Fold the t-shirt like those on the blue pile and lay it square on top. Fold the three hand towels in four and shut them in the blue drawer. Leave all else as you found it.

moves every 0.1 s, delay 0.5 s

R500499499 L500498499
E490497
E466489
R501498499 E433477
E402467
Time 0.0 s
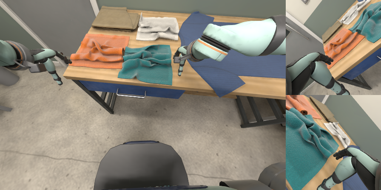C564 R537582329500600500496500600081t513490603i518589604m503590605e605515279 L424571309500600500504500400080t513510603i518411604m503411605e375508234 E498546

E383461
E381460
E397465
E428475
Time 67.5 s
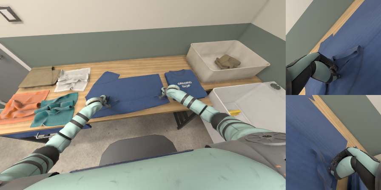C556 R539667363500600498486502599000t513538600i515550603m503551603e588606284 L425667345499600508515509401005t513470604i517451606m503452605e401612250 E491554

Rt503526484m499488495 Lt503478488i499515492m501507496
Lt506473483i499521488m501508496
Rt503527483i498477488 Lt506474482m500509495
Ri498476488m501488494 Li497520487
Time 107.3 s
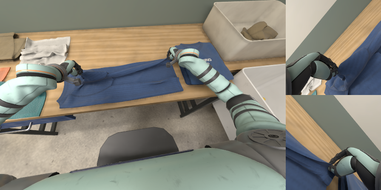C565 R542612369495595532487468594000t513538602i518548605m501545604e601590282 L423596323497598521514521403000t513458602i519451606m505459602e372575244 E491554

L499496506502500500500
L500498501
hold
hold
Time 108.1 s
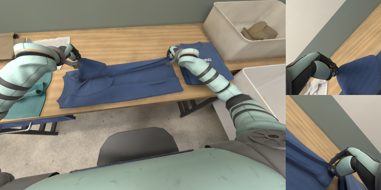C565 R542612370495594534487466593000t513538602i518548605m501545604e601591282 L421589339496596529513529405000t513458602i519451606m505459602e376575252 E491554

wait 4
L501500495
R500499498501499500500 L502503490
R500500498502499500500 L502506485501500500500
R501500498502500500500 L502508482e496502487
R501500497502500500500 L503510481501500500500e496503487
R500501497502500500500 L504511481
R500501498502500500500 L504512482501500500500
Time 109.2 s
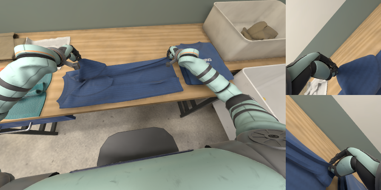C565 R542612370495594534487466593000t513538602i518548605m501545604e601591282 L421590337496596529514529405000t513458602i519451606m505459602e375575252 E491554

R500500498502500500500 L503512483501500501500
R501501498502500500500 L503514483501500501500
R501501498502500500500 L502515484501500500500
R501501497502500500500e501500498 L502516485501500500500
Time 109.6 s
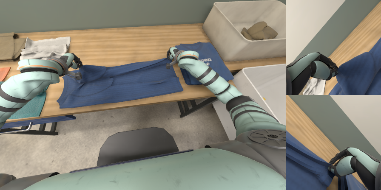C565 R542613369494593536486463592000t513538602i518548605m501545604e601591281 L423594330496595530513531406000t513458602i519451606m505459602e374576246 E491554

R500501497502500500500 L503517486
R500501498502500500500 L502518488501500500500
R500501499502500501500 L501517491
R501500499 L501514493
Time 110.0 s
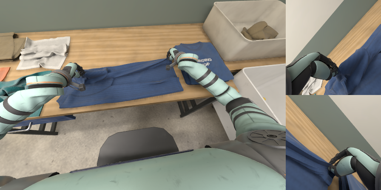C565 R542613369494592539486461591000t513538602i518548605m501545604e601593280 L424600323495595532513532406000t513458602i519451606m505459602e373580239 E491554

R501499499501500500500 L501510494
R500499499 L501504496501500500500
hold
hold
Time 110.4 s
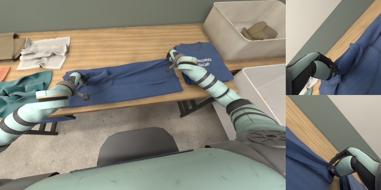C565 R542615368494591542486458590000t513538602i518548605m501545604e602593278 L425609317495594533513534407000t513458602i519451606m505459602e374584232 E491554

hold
hold
hold
R501497500 L499494503
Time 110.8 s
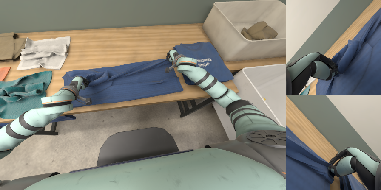C565 R542615368494590543487457589000t513538602i518548605m501545604e602594278 L425613316496594534513534407000t513458602i519451606m505459602e375586229 E491554

R501496501499500500500 L499490506499500500500
R500496502498500500500 L499486509498500500500
R499495502498500500500 L498482512e498490518
R499493503498500499500 L497479515498500500500
R500493503497500499500 L497477517498500500500
R499493504497500500500 L497476519498500500500
R499493504497500500500 L497477520498500500500
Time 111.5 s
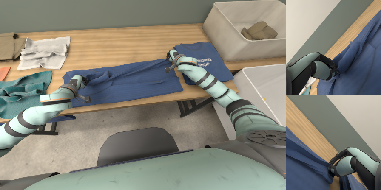C565 R542614369494590542487457589000t513538602i518548605m501545604e602593278 L425611317496594533513534407000t513458602i519451606m505459602e374586230 E491554

R499493504497500500500 L497478520498500499500
R500493505497500500500 L497478521498500499500
R500494505497500499500 L497479523498500500500
R499495505498500499500 L497481524498500500500
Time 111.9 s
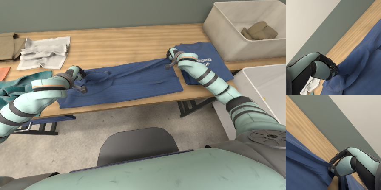C565 R542613370495592538486461591000t513538602i518548605m501545604e601592281 L423603324496595530513531406000t513458602i519451606m505459602e374581239 E491554

R499495506498500500500 L496484525498500500500
R499495506497500500500 L496486525498500500500
R499496505497500500500 L496489526498500500500
R498497505497500500500 L496492526498500500500
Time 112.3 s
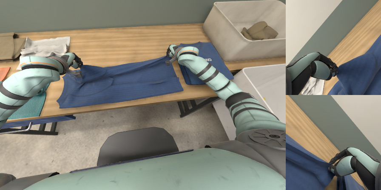C565 R541610372495594534486466593000t513538602i518548605m501545604e600589284 L422593333496596527514527405000t513458602i519451606m505459602e374576249 E491554

R499498506497500499500 L496495527498499499500
R498498506497500499500 L496498527498499500500
R498499506497501500500 L496501527498500500500
R499499506497500500500 L496503527
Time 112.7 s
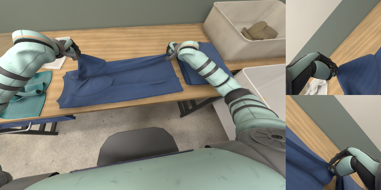C565 R541609375496595530486470594000t513538602i518548605m501545604e598587288 L420587345497597523513523404000t513458602i519451606m505459602e378572258 E491554

R499499505498500500500 L496504525499500500500
R499499504498500499500 L497504521499500500500
R499500502 L498503516499500500500
R499499502499500500500 L498502511
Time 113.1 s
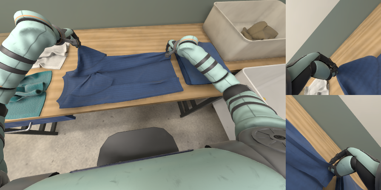C565 R540609378496597525486475596000t513538602i518548605m501545604e596585291 L418585357497598518514519403000t513458602i519451606m505459602e383570267 E491554

L499500505
R500498499
Rm503490494
hold
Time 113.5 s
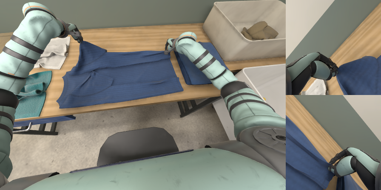C565 R539609380497598521486479597000t513538602i518548605m501545604e594584294 L417587368498599515514516402000t513458602i519451606m505459602e389569274 E491554

hold
Rm500489494
hold
hold
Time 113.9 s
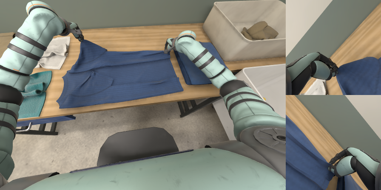C565 R539610381497598520486480597000t513538602i518548605m501545604e593584294 L416588372498599515514515402000t513458602i519451606m505459602e391569277 E491554

hold
hold
hold
hold
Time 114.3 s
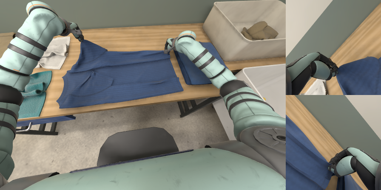C565 R539610381497598520486480597000t514538602i519548605m505545604e593584294 L416588372498599515514515402000t513458602i519451606m505459602e391569277 E491554

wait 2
R500499501 L499499502
R499499504499500500500 L499500505
R499498506 L499500507501500500500
R499498507499500500500 L498500508
R498499507499500500500 L498500508501500500500
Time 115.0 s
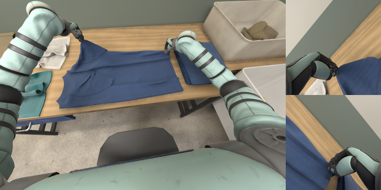C565 R539610381497598520486480597000t514538602i519548605m506546605e593584294 L416588372498599515514515402000t513458602i519451606m505459602e391569276 E491554

R498499507499500500500 L499500508502500501500
R498498507499501500500 L499501509
R499498507499501500500 L498501509502500500500
R499499508499500500500 L498500508
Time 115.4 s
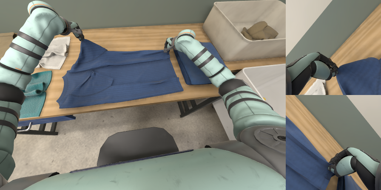C565 R539610383497598519486481597000t514538602i519548605m506546605e591583296 L416589374498599515514516402000t513458602i519451606m505459602e392568278 E491554

R498498508499500500500 L499500508501500500500
R499498506499500500500 L499500507501500500500
R499498504 L499499505
L500499502501500500500
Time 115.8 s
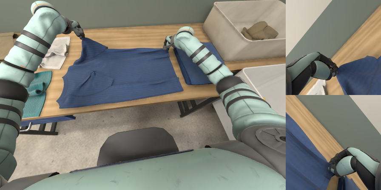C565 R538610387497598517486483598000t514538602i519548605m506546605e588582298 L415590379497599517514517402000t513458602i519451606m505459602e395568280 E491554

hold
L500498498
hold
hold
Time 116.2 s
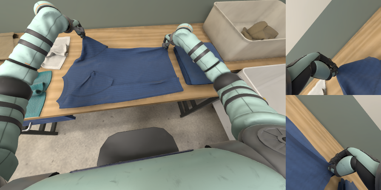C565 R537610390497599515486485598000t514538602i519548605m506546605e585580301 L414591383497598519514519403000t513458602i519451606m505459602e397567282 E491554

hold
hold
hold
hold
hold
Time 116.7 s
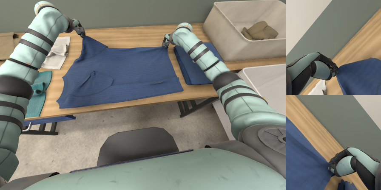C565 R537610391497599515486485598000t514538602i519548605m506546605e585580301 L414591384497598519514520403000t513458602i519451606m505459602e397567282 E491554

R501498497 L501496494
R501498496 L502494489
R501496494501500500500 L502493485501500500500
R501496493502500500500 L503492482
R501496491503500500500 L504491478501500501500
R501496490503500500500 L504489475
R501495490503500500500 L504489472501500500500
R502496490502500501500 L505490471
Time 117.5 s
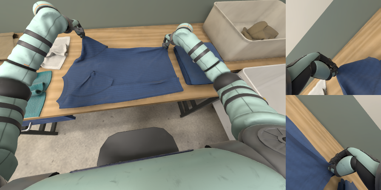C565 R538610390497599515486484598000t514538602i519548605m506546605e585580300 L414590381497598520514520403000t513458602i519451606m505459602e396568281 E491554

R502497489502500501500 L505492471501500500500
R501497489503500500500 L505492470
R502497490503500500500 L505494469501500500500
R502497490503500500500e508500494 L504496469e487499483
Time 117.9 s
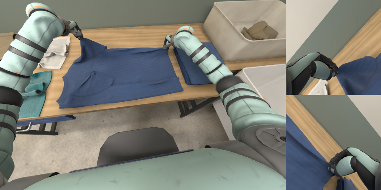C565 R538609387497598520486480597000t514538602i519548605m506546605e588582298 L416586371496598522514522403000t513458602i519451606m505459602e390570275 E491554

R502497489503500501500 L504498469501500500500e488498483
R502498489503499501500 L505500469
R502500489503500500500 L505502470
R502500489503500500500 L505505471501500500500
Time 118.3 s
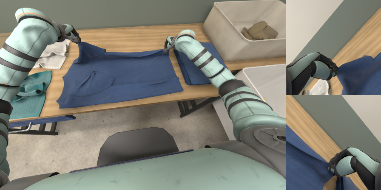C565 R539608383497597524487476596000t514538602i519548605m506546605e592584295 L418583358496597524514524404000t513458602i519451606m505459602e384571268 E491554

R502500490503500500500 L504509472
R503501490503500500500 L504511473501500500500
R502501489503500501500 L504513474
R502502489503500501500 L504516475501500500500
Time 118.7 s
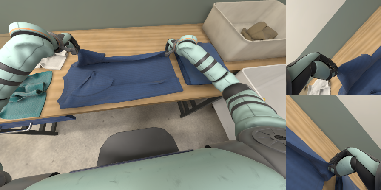C565 R539608379496596528486472595000t514538602i519548605m506546605e596585292 L420583346496597526514526404000t513458602i519451606m505459602e378571260 E491554

R502503490503500500500 L503518477
R502503491503500500500 L504518478501500500500
R502504491502500500500 L504519478
R502505491502500500500 L504521479501500500500
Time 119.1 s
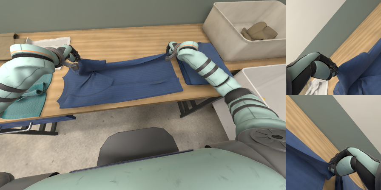C565 R541609375496594533487467593000t514538602i519548605m506546605e599587288 L422588334496596528514528405000t513458602i519451606m505459602e374573252 E491554

R501505493503500501500 L503521482
R501505494503500501500 L502520484501500500500
R501505495503500500500 L502519487
R500505495502500500500 L502517490501500501500
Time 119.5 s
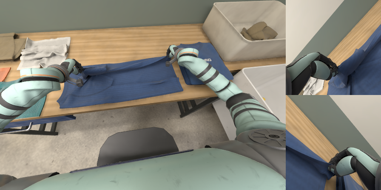C565 R541611371495593537487463592000t514538602i519548605m506546605e601590283 L424597324496595530514530406000t513458602i519451606m505459602e373577243 E491554

R500503496 L501513492
R501502498501500500500 L501509494
L500505497
R500499499501500500500
